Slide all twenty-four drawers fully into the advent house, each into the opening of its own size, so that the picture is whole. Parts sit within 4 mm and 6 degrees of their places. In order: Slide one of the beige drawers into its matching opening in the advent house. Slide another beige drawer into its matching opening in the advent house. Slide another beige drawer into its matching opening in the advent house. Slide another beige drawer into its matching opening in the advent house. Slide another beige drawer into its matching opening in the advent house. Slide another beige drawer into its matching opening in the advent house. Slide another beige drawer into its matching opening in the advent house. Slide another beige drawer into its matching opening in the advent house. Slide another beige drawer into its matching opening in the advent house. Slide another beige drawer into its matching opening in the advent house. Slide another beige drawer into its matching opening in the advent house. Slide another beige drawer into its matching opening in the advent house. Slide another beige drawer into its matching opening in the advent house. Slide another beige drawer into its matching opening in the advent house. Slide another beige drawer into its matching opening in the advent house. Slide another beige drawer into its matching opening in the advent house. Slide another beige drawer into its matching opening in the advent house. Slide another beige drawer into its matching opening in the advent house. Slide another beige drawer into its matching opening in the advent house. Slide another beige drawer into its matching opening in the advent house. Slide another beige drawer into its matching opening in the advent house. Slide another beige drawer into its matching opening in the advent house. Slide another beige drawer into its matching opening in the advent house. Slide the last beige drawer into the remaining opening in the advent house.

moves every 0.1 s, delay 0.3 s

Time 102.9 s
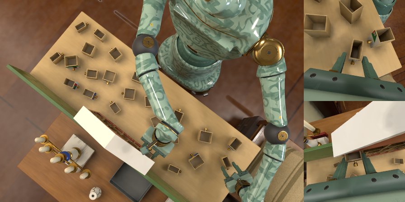C585 R498772223464583457422499562041e499731316 L590827202479583552592500538046e624765241

R500499500500500500507 L500499500500500500460
R501500501 L500500501500500500460
L500500501500500500490
R501499502 L500499501500500500490
R504499505 L500496501500500500490
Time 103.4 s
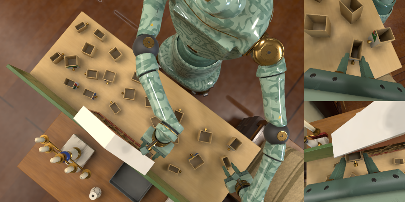C585 R498772223464583457422499562048e500731316 L590827202479582552592500538029e624766241

R506499509 L500491501
R508499512 L500485501
R507500511 L501479500
R505500507e496493503 L501476500
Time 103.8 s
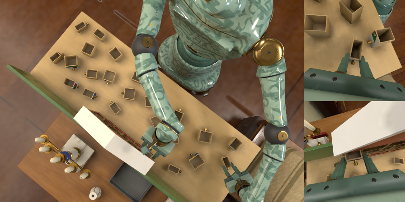C585 R499773224464583457422499562048e498731317 L590827202479582552592499538029e624765241

R503499503500500500470 L500476501
L500479501
R501499502 L500484501
L500492501
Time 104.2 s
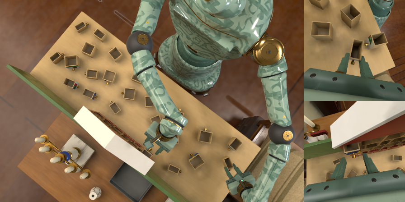C585 R501773228464583457422499562048e494728318 L590818202479583552592500538029e627762241

hold
hold
hold
hold
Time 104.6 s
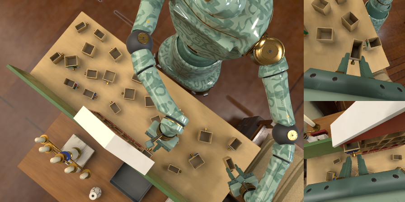C585 R502772228464583457422499562018e494727318 L590812202479582552592500538029e629759241

hold
hold
L500499501
hold
L500499501
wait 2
R497500496
R493500492
R491500490
R491499490
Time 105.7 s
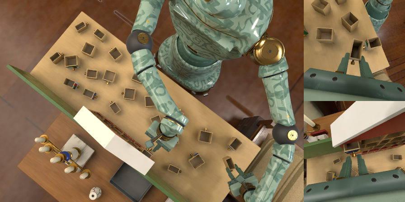C585 R502772228464583457422499562018e494727318 L590812202479582553592500538029e629759241

R494499492
R496499494 L500498501
R498499497 L499491501500499500500
L494484504500497500500
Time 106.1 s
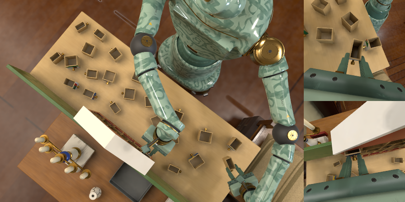C585 R498773223464583457422499562018e499731316 L590812202479582552592499538029e629759241

R504499507 L477485513500491500500
R509500515500499500540 L459490522500485500500
R508505526500493500540 L454494525500480500500
R503510535500488500540 L456496523500477501500
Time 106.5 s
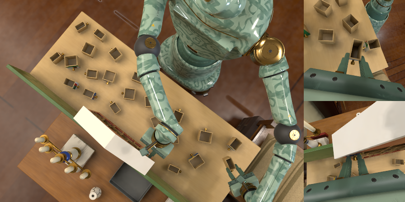C585 R497773222464583457422499562018e501732316 L589808203478583552592499540029e631757241

R494514538500481500512 L455497523500473502500
R485519538501472500500 L453498523500469501500
R480522536501466499500e438520541 L453498522500466501500
R478523535501463499500 L454499521500464501500
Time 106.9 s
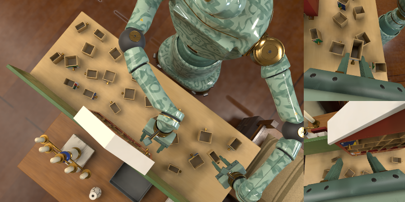C585 R500776234470582452414499551070e478728325 L568805214462583542573499568029e641758245

R480521533500462500500 L456500520500465501500
R482522532500461500500 L457501520500464501500e493498496
R482522531501460500500 L457501520499464501500
R482522531501460500500 L458500520499465501500
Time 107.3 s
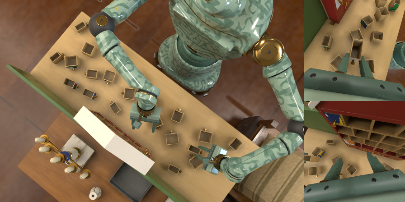C585 R492785250498583444400499502070e454739344 L548805223446583517530499595029e643758246

R482523532500461499500 L458501520500465502500
R481524534500461499500 L457502520500465502500
R480525535500462500500 L456502521499467501500
R479526536499463500500 L455502522499469501500
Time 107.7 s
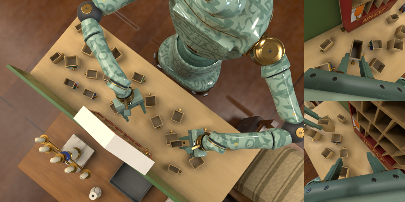C585 R484795264530583454417499445070e445753359 L529805233445582487477500597029e630759241

R477529538499466500500 L454502518499473501500
R476530537500471501500 L454502511500478501500
R481527528500479501500 L463501501500486501500
R489522516501488501500 L477500491500493500500
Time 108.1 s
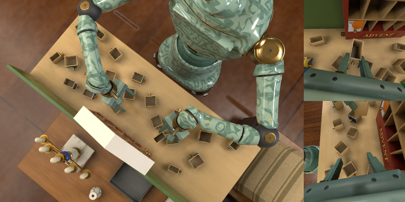C585 R475807280552583477460499408070e444762365 L509807242456582463435499576029e599762240

R497514507 L491500489
R500505502500499501500 L498500494
hold
hold
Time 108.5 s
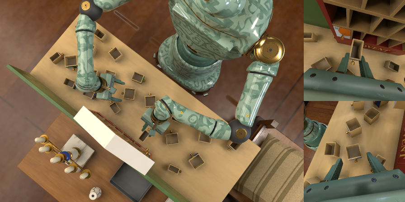C585 R468817291556583491485500401070e444766366 L496807242464581455422500563029e586762243

hold
hold
hold
L502499500
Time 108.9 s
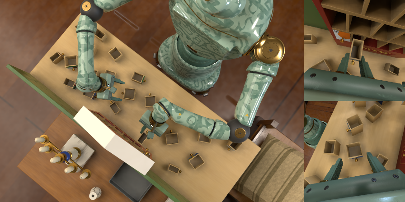C585 R468818291555583492486500401070e444767367 L495808241463582455422499562029e585762243

hold
hold
hold
R502504500 L497500497501500500500
R505509500 L495500494502500499500
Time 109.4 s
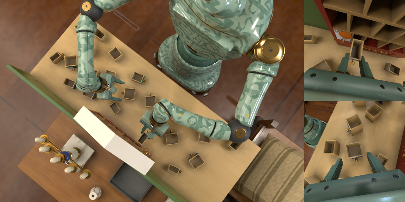C585 R468818291555583492486500401070e444767367 L495808241463582455422499562029e586762243

R506514499 L494500493502500499500
R506517499500500499500 L494500492
R505520500e503508498 L492500490
R504519500 L491499489e493497502
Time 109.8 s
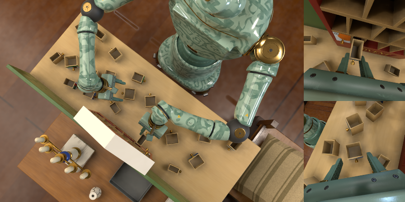C585 R470822291555583492486499401070e445769366 L493808238464583457422499562029e584762244

R503514499 L492499489e494496502
R502509500 L493499490
R502505500 L496500494
R501502500 L498500497
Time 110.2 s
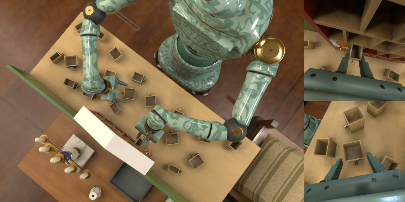C585 R472830290556582492486500401070e447772365 L490808233464583457422499562029e582761245

hold
L500499500
R500500500500501500460 L500499500500500500510
R501500500500501500460 L500499500500500500507
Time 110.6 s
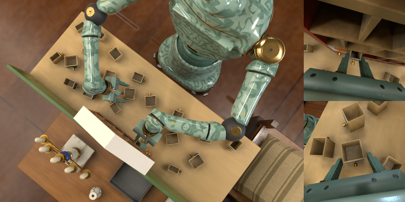C585 R472832290556583492486500401070e447773365 L488808232464583457422498563029e581761245

R501500501500500500460
R500500501500500500490
R500499501500500500490 L501500501
R500497500500500500490 L504500505
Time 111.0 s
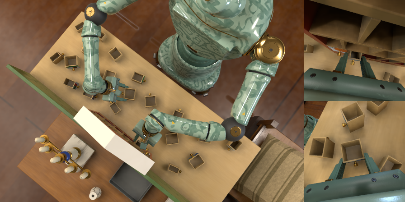C585 R472832290556583491485500401053e447773365 L488808232464583457422499563036e581761245

R500493500 L507499509
R501486500 L509499511
R501480501 L509499512
R500476501 L506500508
R500475501 L503500503500500500482
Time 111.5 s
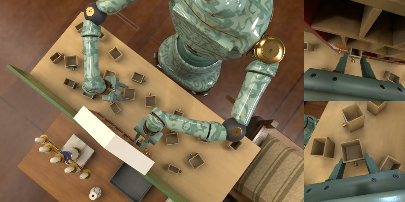C585 R472830290556583492485500401053e446772365 L490808234464583457422498563036e583762244

R501477500500499500500 L502500502
R501483500
R500490500
R500497501
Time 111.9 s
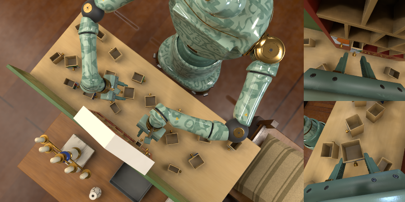C585 R472821290556583491485500401053e445768366 L492808237464583457422498563027e584762244

L500499501
hold
hold
hold
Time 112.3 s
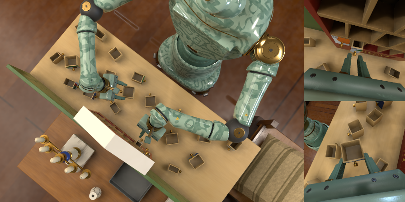C585 R472817290556583492486500401053e444766366 L492808237464583457422499563018e584762244

hold
hold
L500499501
hold
L500499500
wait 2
R500492500500501500500 L497499496
R500483500500504500500 L493499491
R499477497500515500500 L492499489
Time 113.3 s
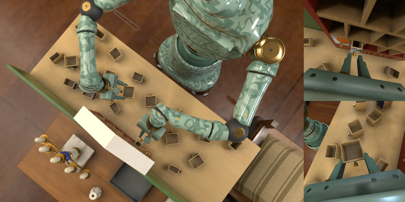C585 R472817290556583492486500401053e444766366 L492808237464583457422498563018e584762244

R497474493500527499500 L492499489
R495474491500535499500 L493499492
R495477491500539499500 L495499494
R495479491500540499500e493483522 L498499496
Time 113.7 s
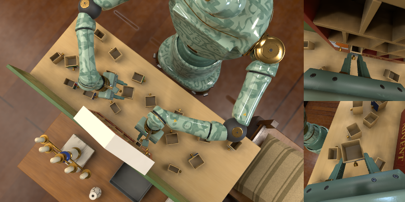C585 R472811290554583486475500403053e443763369 L490808234464583457422498563018e582762245

R494480492499540499500 L500499500
R493482493500541499500 L506500506
R492482494500541499500 L514500514500498500540
R492481494500541500500 L528499520500490500540
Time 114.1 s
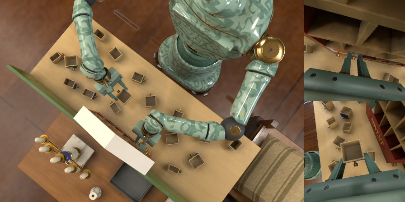C585 R469799285535582455421500438053e439754381 L487808231464583457422498563018e580762245

R491481494500541500500 L541500523500480500540e511493494
R490481493500541500500 L548503516500470500523e507489496
R488481492500541500500 L550506508500463499500
R486484488500538500500 L550510506500463499500
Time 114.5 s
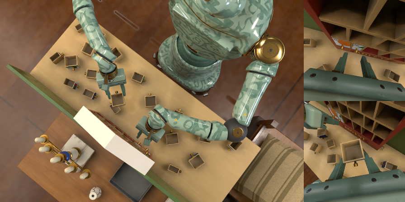C585 R466792282507582443401500488053e438748381 L494808236467583455418498557053e584762244

R483489485499533500500 L547516506500467499500
R485494485499520500500 L532518504500477500500
R489498487500507500500 L516516503500488500500
R494499493 L507510502
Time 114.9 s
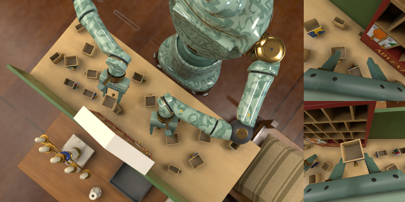C585 R460785278473582449412499547053e441739369 L515811241492583445401498511076e587758242

L502503501500499499500
hold
hold
R499500498501501500500 L502504500
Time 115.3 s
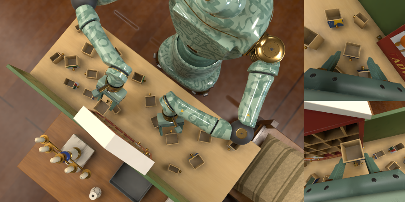C585 R455783273464582455421499562053e444736362 L524817242505583444401499489076e587758242

R497500495501501499500 L504510499
R495499493 L505516498500499500500
R494499493 L504520497499499500500
R492499491 L502521496
